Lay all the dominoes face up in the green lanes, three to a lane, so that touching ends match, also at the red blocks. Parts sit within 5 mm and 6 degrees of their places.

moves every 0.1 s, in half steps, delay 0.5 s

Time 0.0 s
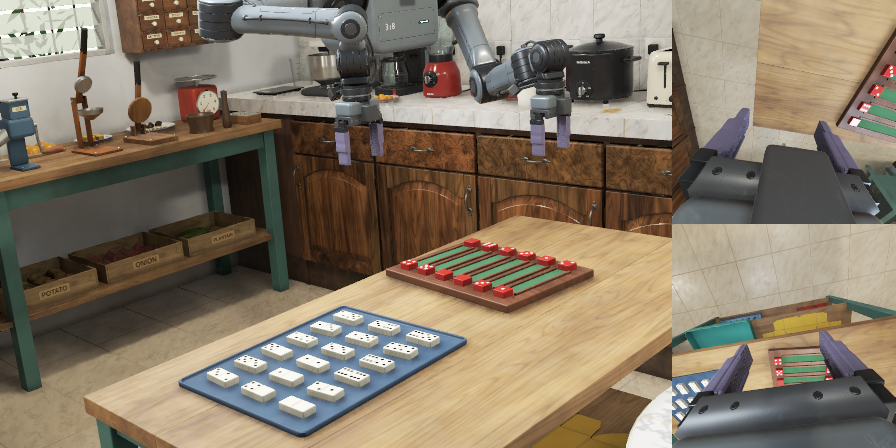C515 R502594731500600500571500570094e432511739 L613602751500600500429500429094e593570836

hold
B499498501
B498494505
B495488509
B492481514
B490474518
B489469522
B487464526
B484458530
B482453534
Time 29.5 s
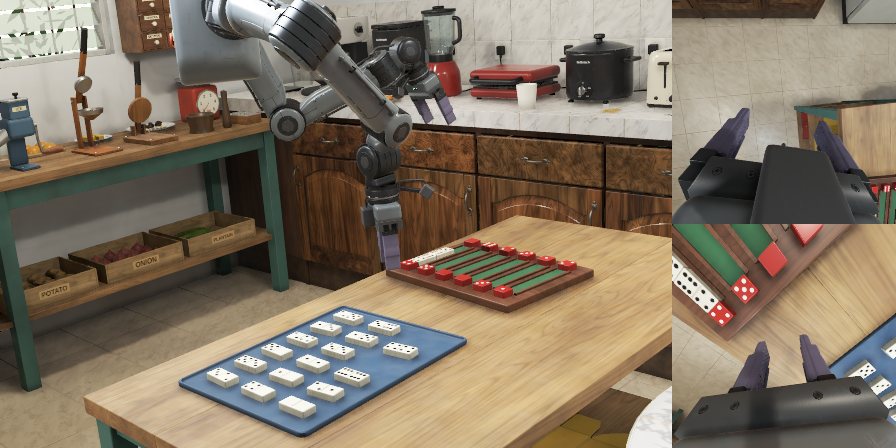C515 R509636667504600500510500401044e481517619 L560594842540591514549492413094e457583833

R435500419500534498500e422466494
R436500417500534498500
R436502417498534498500
R434506417498532498500
R433512419498532498500e477478503
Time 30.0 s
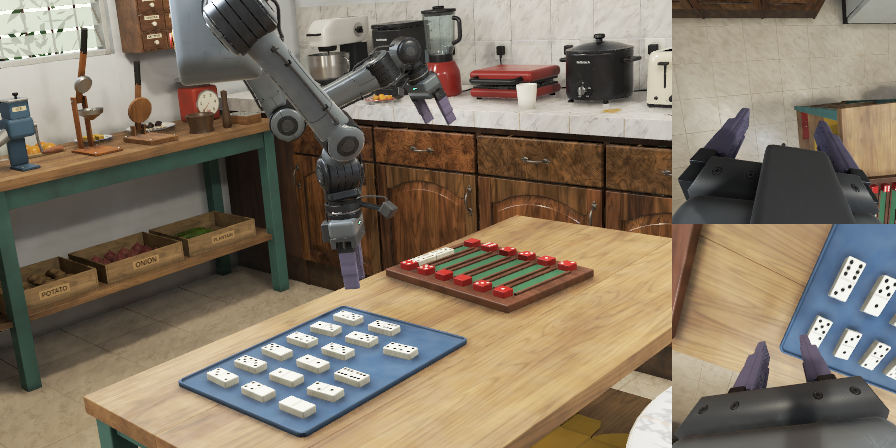C515 R491636643506600498477499403044e456508611 L560594842540591514549492413094e457583833

R435518419498534498500e498484502
R442518425498532498500e518488500
R448516434498526500500e525492499
R462514449498520500500e525498499
R472510466498514498500e523506499
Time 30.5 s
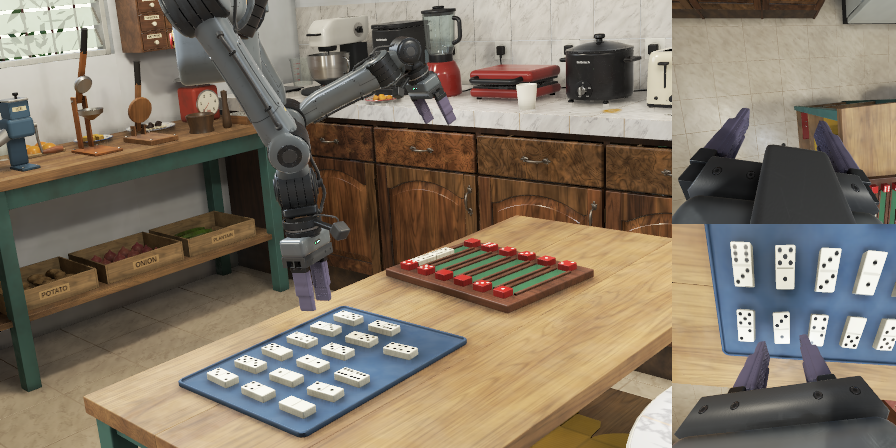C515 R473637620507600496447500415044e438499611 L560594842540591514549492413094e457583833

R484506480500508500500e516500499
R494504491500504500500e516504499
R498504498e510500500
R498502500e510498500
hold
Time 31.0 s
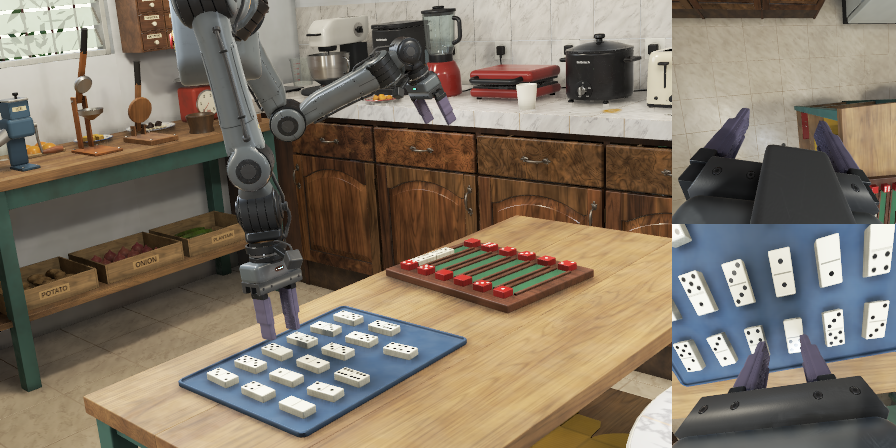C515 R459641602507599492428500431044e442497611 L560594842540591514549492413094e457583833

hold
hold
hold
R499512496500498500500
R499524494500496500500e527522499
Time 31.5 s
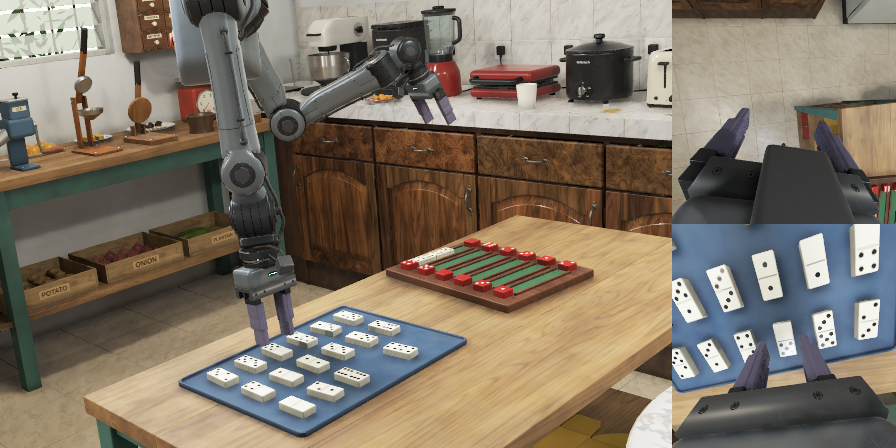C515 R457642601507599492426500433044e446497611 L560594842540591514549492413094e457583833

R500526498e529524500
R500520500500500500460
R500510500500500500460
R500504498500500500460
hold
hold
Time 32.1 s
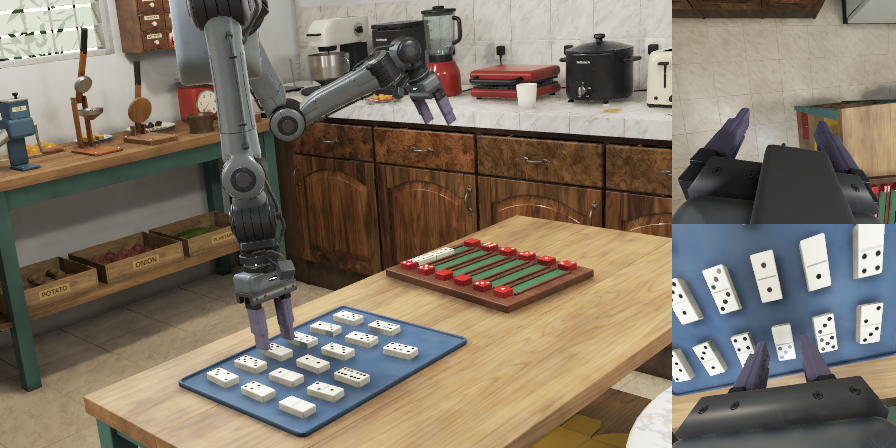C515 R457645600507599492427500432044e449500611 L560594842540591514549492413094e457583833

R500500500500500500470
hold
hold
hold
hold
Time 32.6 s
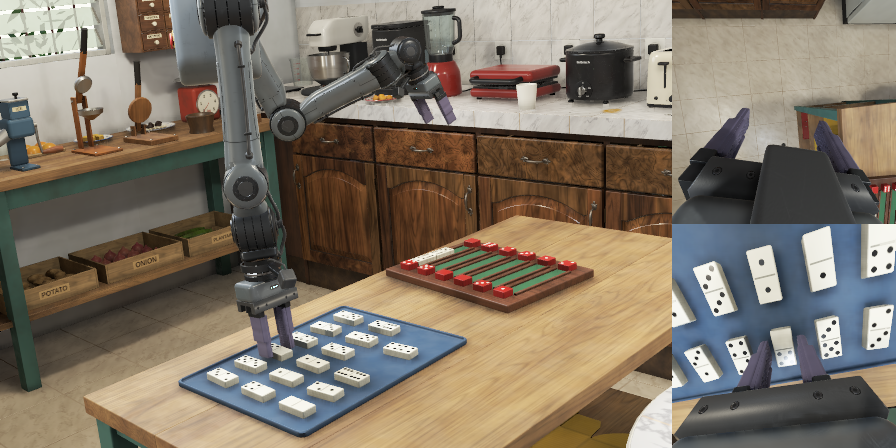C515 R457648600507599492427500432030e452503611 L560594842540591514549492413094e457583833

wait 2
R500480502
R502462502
R510460510500496500500
R521468527500490500500
R537474547500482500500
R550478562502478498500
R561480572502474498500
R565480579502470498500
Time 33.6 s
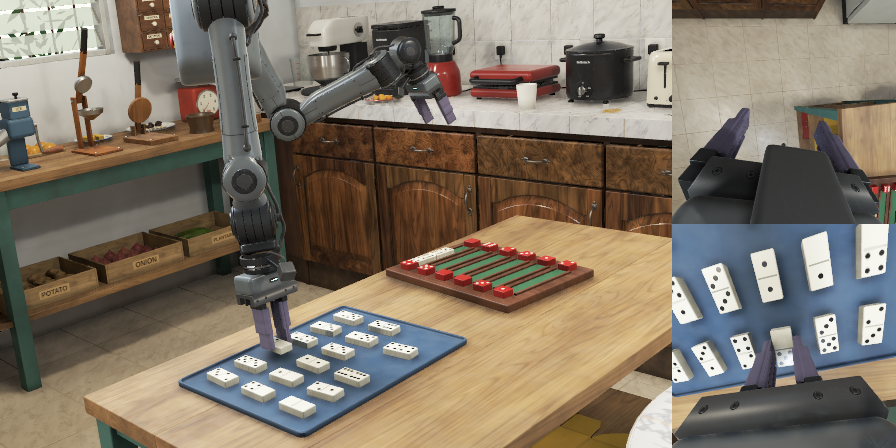C515 R457644600507599492427500432026e449499611 L560594842540591514549492413094e457583833

R568480584502470498500
R568482584502470498500
R568488584502468500500
R568494584502468500500
R568496584502470498500
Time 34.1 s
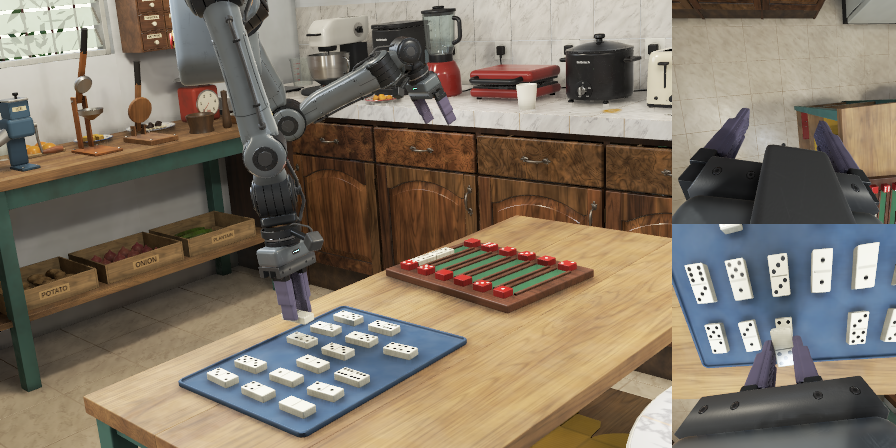C515 R468636614509599494440501420026e446493612 L560594842540591514549492413094e457583833

R568498584502470498500
R570500584502470500500
R568502584502470500500
R569500582502470498500
R569500582502470500500
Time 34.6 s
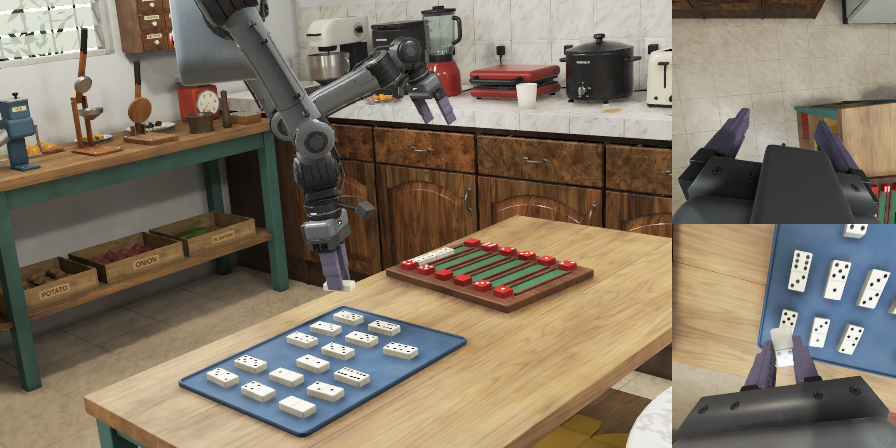C515 R487632637511599499467503406026e451497611 L560594842540591514549492413094e457583833

R568500584504470501500e568552526
R568500584504470501500
R569500582502468500500
R566502583502468500500
R568502586502470500500
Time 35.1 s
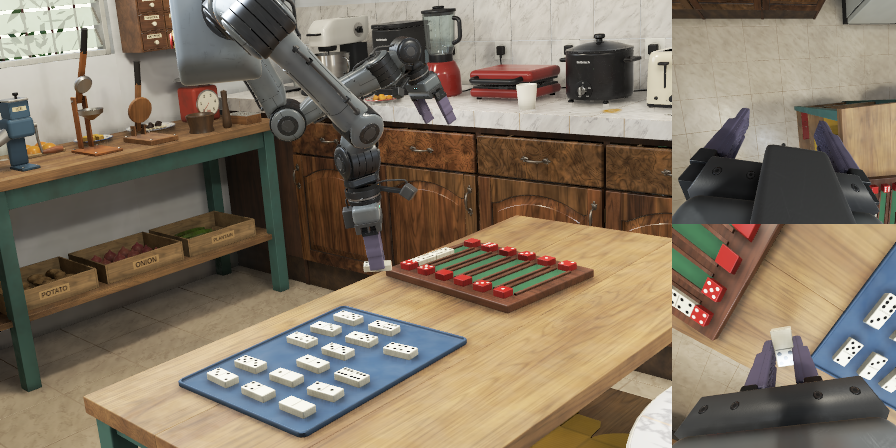C515 R506632660511599505496505400026e464511613 L560594842540591514549492413094e457583833

R568504584502470500500
R568510584502470500500e574532565
R567516581502470500500e573528572
R562518574502472500500
R554516564502476500500
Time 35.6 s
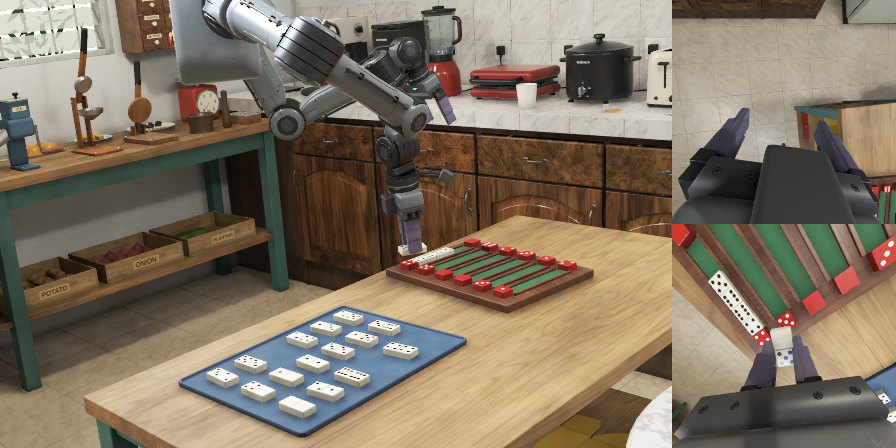C515 R526632683508599510525508404026e484525623 L560594842540591514549492413094e457583833

R541514549500482500500
R530510535500488500500
R516508520500492500500
R508504510
hold
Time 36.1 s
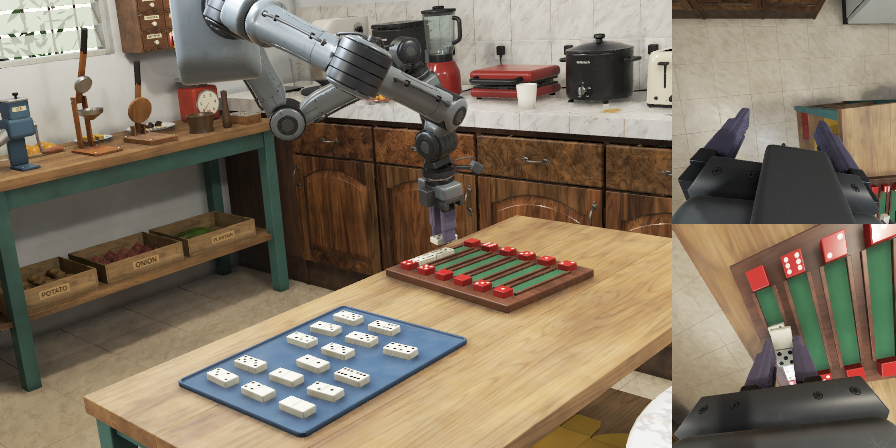C515 R544636706503599514552510415026e504535641 L560594842540591514549492413094e457583833

hold
R500500500
hold
hold
hold
